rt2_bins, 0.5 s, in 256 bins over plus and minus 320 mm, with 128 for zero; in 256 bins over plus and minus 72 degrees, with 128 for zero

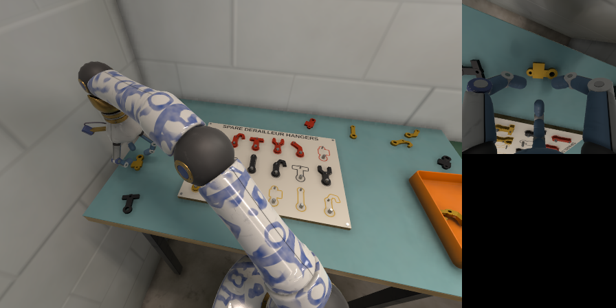R 452 439 1025, 0 0 -100, 93 -38 0, 44, tips 0 -30 133, 26 15 133, -26 15 132. Base. Camera 19 151 1509, 67 0 -74, -1 -100 0

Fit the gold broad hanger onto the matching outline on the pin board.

0 126 132 123 128 128 128 176 128 128 128 128 128 128 128 128 128 128 128 128
